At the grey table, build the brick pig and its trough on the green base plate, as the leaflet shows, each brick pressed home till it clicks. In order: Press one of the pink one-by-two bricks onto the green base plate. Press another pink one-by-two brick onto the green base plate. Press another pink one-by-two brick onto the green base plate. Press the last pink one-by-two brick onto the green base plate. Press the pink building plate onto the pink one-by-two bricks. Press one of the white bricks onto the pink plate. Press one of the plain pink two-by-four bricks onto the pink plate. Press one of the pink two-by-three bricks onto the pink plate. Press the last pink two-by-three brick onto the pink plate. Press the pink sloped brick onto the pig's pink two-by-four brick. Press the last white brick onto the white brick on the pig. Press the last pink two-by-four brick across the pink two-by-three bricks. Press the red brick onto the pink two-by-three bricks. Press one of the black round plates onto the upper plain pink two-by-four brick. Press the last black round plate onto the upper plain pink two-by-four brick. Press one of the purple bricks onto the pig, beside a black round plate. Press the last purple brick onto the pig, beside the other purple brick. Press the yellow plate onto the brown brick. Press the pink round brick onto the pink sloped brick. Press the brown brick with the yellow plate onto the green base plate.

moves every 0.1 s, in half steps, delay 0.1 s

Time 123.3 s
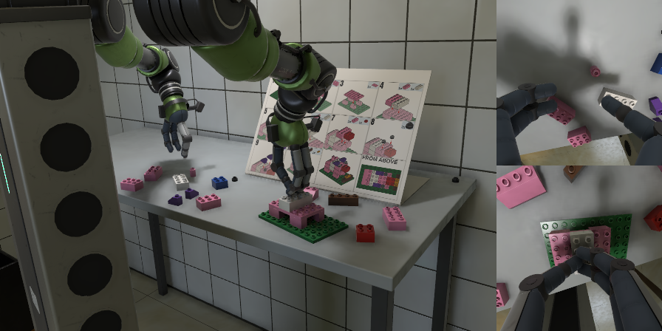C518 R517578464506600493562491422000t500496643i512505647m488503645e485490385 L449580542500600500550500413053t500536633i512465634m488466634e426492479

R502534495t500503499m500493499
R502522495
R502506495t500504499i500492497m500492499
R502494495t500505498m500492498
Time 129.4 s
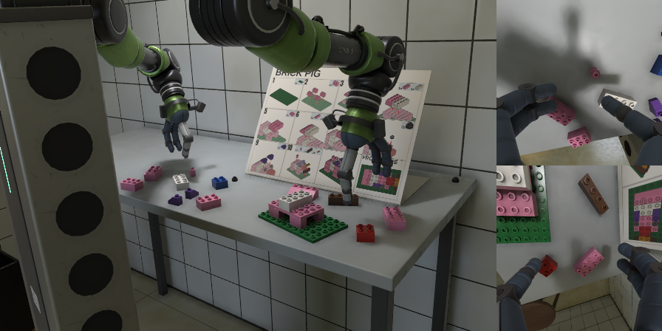C518 R552575456512598513565482574101t500440645i512559646m488559647e497492404 L449580542500600500550500413053t500536633i512465634m488466634e426492479

R562518486477410508500
R558522486476420516500
R546522489480438514500
R533518491486456509500
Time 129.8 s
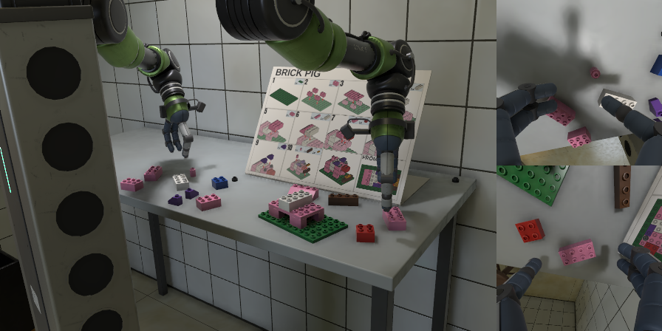C518 R562578454503600505523495597101t500440645i512559646m488559647e505491411 L449580542500600500550500413053t500536633i512465634m488466634e426492479

R517510494493474503500
R507504497498488501500
hold
R499500498
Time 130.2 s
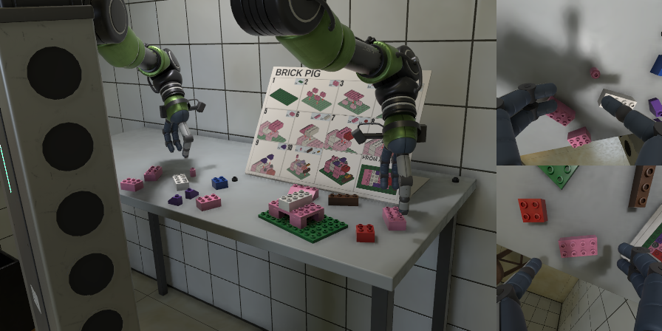C518 R565580453500600501508499600101t500440645i512559646m488559647e509490416 L449580542500600500550500413053t500536633i512465634m488466634e426492479

hold
hold
R499506498t500505500i500495500m500495500
R499514498
R499528498t500505500i500494500m500495500
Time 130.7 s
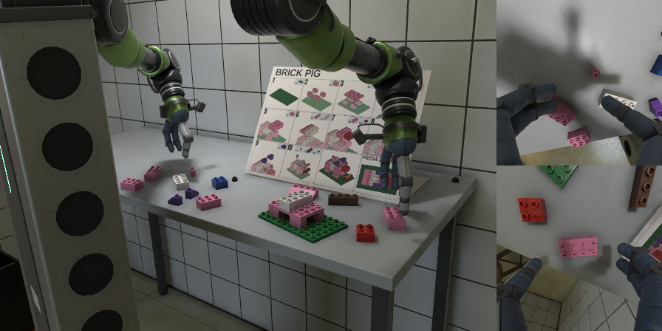C518 R565580453500600501508499600097t500442645i512557646m488557647e509490416 L449580542500600500550500413053t500536633i512465634m488466634e426492479

R499538498t500505500i500494500m500495500
R498542496t500505500i500494500m500495500
R499538498t500505500i500494500m500495500
R496532497t500505500i500494500m500495500
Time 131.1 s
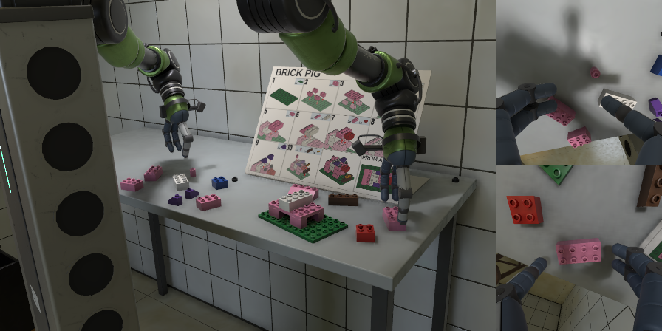C518 R565586453500600501509499600085t500448645i512550646m488551647e512489418 L449580542500600500550500413053t500536633i512465634m488466634e426492479

R497524499t500505500i500494500m500495500
Rt500505500i500495500m500495500
R499506498t500505500i500495500m500495500
Rt500505500i500495500m500495500
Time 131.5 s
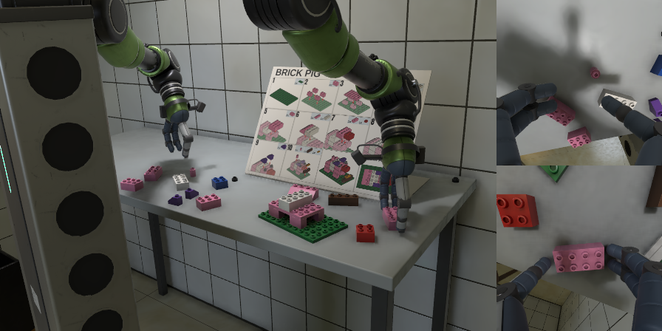C518 R565590453500600501509499600073t500454645i512543646m488545647e514489420 L449580542500600500550500413053t500536633i512465634m488466634e426492479

Rt500505500i500495500m500495500
Rt500505500i500495500m500495500
Rt500505500i500495500m500495500
Rt500505500i500495500m500495500
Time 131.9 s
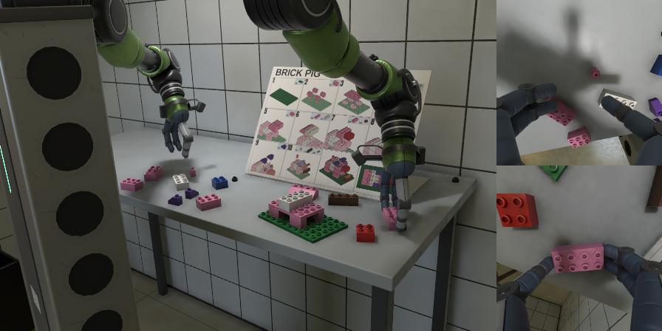C518 R565590453500600501509499600062t500459645i512538646m488540647e514489420 L449580542500600500550500413053t500536633i512465634m488466634e426492479

Rt500499500i500500501m500495500
Rt500505500i500497500m500497500
Rt500515497i500489498m500490498
Rt500525494i500482496m500483497
Rt500526493i500480496m500481496
Rt500526494i500478496m500479496
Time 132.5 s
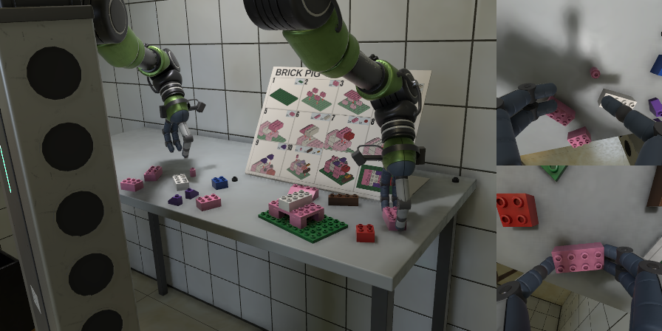C518 R565590453500600501509499600058t500462645i512537647m488537647e514489420 L449580542500600500550500413053t500536633i512465634m488466634e426492479

hold
hold
R499488498
R497476499500498500500
R496458500500490500500
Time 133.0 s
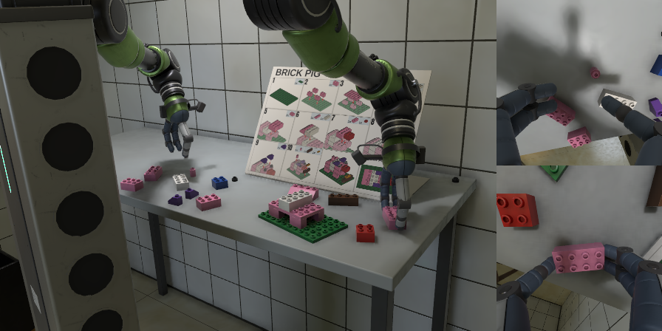C518 R565590453500600501509499600057t500463645i512537647m488537647e514489420 L449580542500600500550500413053t500536633i512465634m488466634e426492479

R490442502500480500500
R476432509500456500500
R454428515500434500500
R435438522500416500500
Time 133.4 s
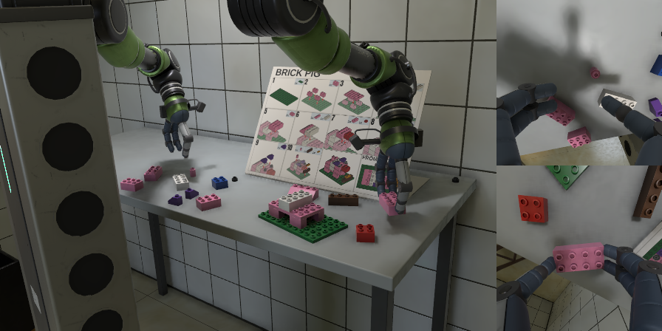C518 R563581454500600501494499600057t500463645i512537647m488537647e508490415 L449580542500600500550500413053t500536633i512465634m488466634e426492479

R423450525500406500500
R420466527500402500500
R420478527500402500500t500523494i500477494m500481496
R421486528500402500500
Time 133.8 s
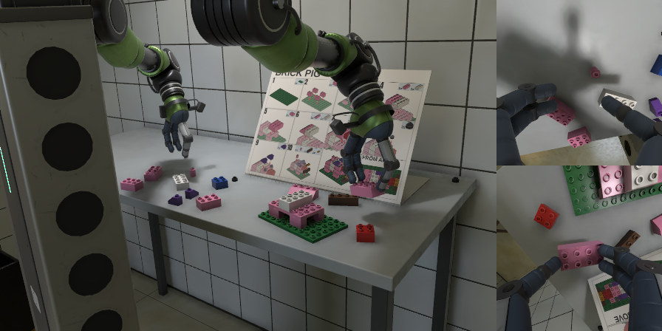C518 R551573458499600500446499584048t500468644i512534647m488533646e497492405 L449580542500600500550500413053t500536633i512465634m488466634e426492479

R422492528501400502500
R422496528501400502500
R422498526501400502500
R420500527500402500500
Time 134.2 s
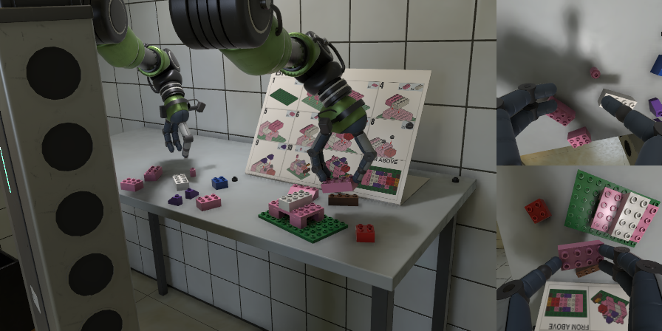C518 R539572463499600499410499543048t500468644i512534647m488534647e492492396 L449580542500600500550500413053t500536633i512465634m488466634e426492479

R418500528500402500500
R417502530500402500500
R414504529501402502500
R414506529501408502500
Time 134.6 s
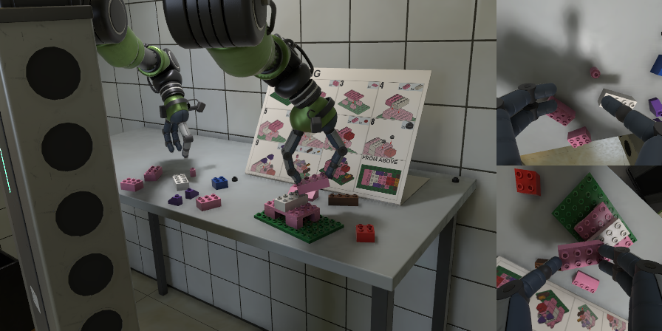C518 R526572467500600498400499490048t500468644i512534647m488534647e491491387 L449580542500600500550500413053t500536633i512465634m488466634e426492479

R418510528501418502500
R431516522503434501500
R448522516503450501500
R469534504501468502500
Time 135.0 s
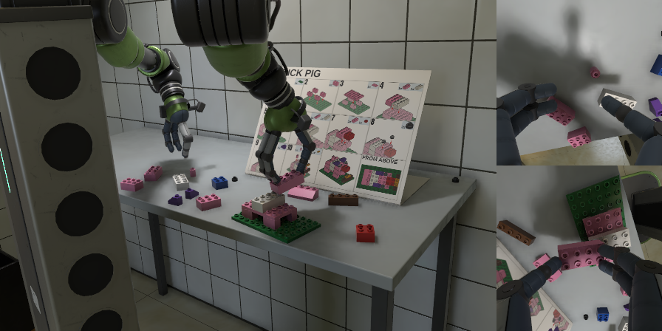C518 R514572472500600498415499448048t500468644i512534647m488533647e493491382 L449580542500600500550500413053t500536633i512465634m488466634e426492479

R484544494t500523493i500479495m500480495
R493554486
R499558483
R500556482t500528493i500483499m500485498
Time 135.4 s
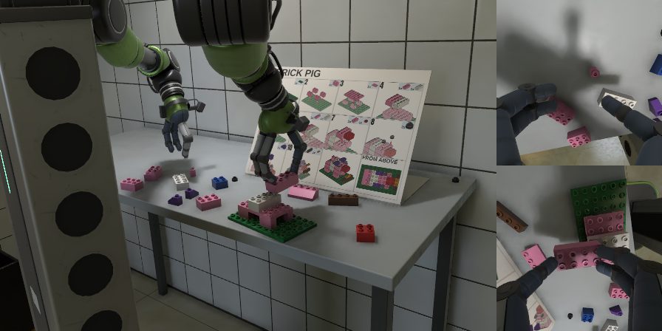C518 R511574473499600497421497438050t500462645i512530642m488529644e493490382 L449580542500600500550500413053t500536633i512465634m488466634e426492479

hold
R503500501500500500500 L503500501
L503500501
hold
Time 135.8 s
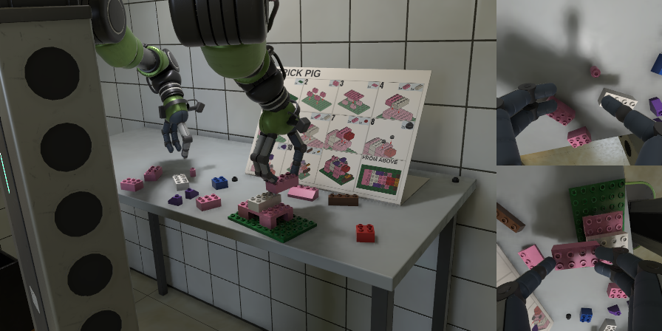C518 R511573473497600496422495438050t500461645i512529643m488528644e493491382 L449580542500600500550500413053t500536633i512465634m488466634e426492479

R499506498
Ri500481496m500482495
hold
R498506496
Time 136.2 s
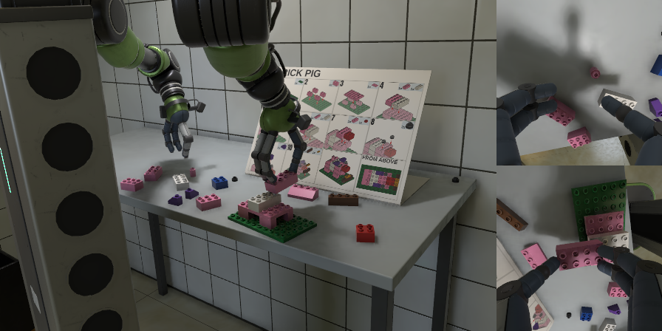C518 R512573473498600496422496437049t500466644i512532645m488531646e493491382 L449580542500600500550500413053t500536633i512465634m488466634e426492479

R500504496
R503502496
hold
R503500496t500522494
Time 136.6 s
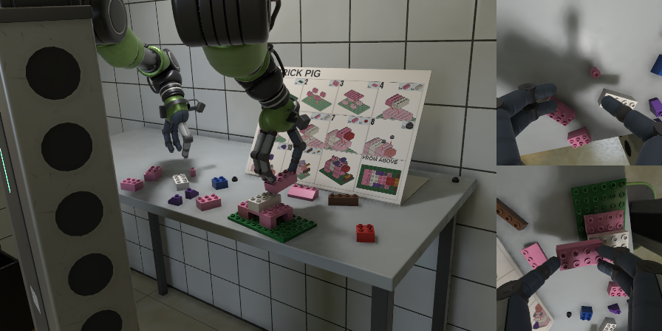C518 R511573473498600497422496437048t500467644i512532646m488532646e493491382 L449580542500600500550500413053t500536633i512465634m488466634e426492479

R500492496t500520495m500482495
R494484496500502500500t500519496i500481496m500482496
R471482500496498506500t500518496i500482496m500483496
R445488501490496511500t500517496i500483496m500484496
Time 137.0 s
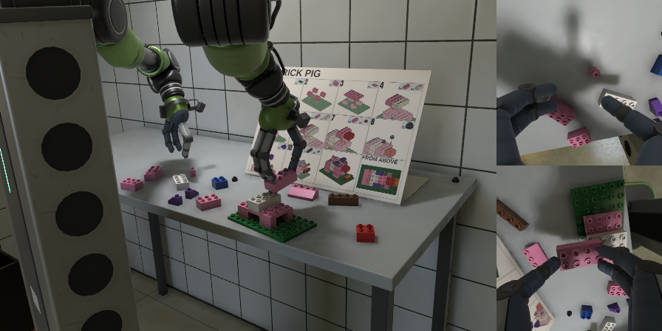C518 R511571473498600497422496438048t500467644i512533646m488532646e493490381 L449580542500600500550500413053t500536633i512465634m488466634e426492479

R428500503485494516500t500516497
R427508504485494516500
R439514502487494515500
R454518497490496511500
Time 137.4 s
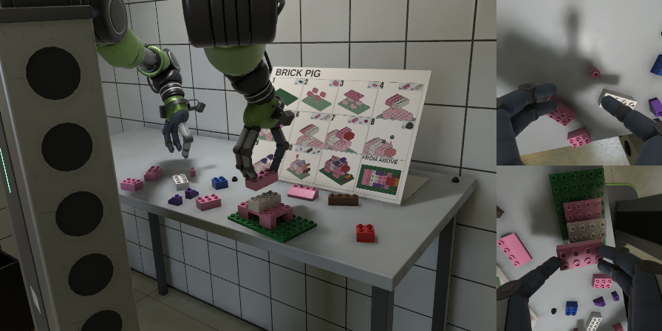C518 R501571473491599490425486436048t500466645i512532646m488532646e494491384 L449580542500600500550500413053t500536633i512465634m488466634e426492479

R476524491t500516497i500484496m500485496
R490528489
R501528488
R506526489
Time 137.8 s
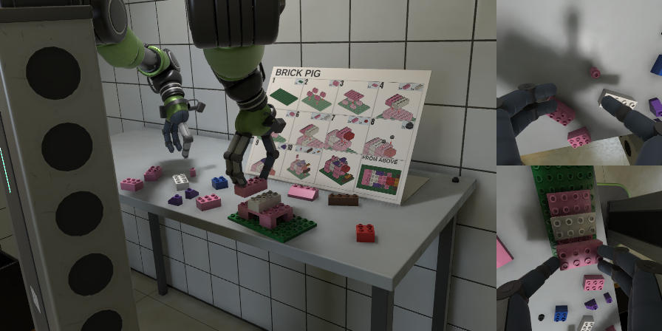C518 R497575472487598486426481435048t500466645i512532646m488532646e495491386 L449580542500600500550500413053t500536633i512465634m488466634e426492479

R505518491
R504510494
hold
hold
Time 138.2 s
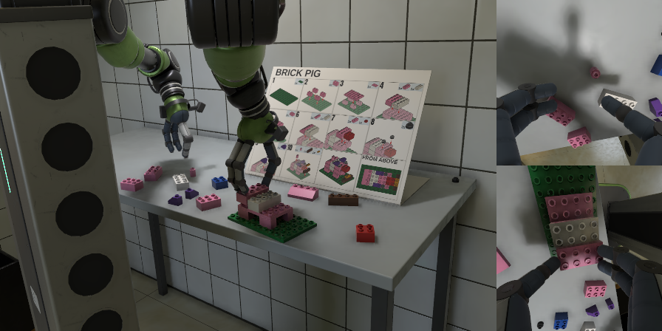C518 R497578471487598486426481435048t500466645i512532646m488532646e495491386 L449580542500600500550500413053t500536633i512465634m488466634e426492479

hold
R500500500497498499500
R501502502493496499500
R502502504
R501504502495498498500
R500504500
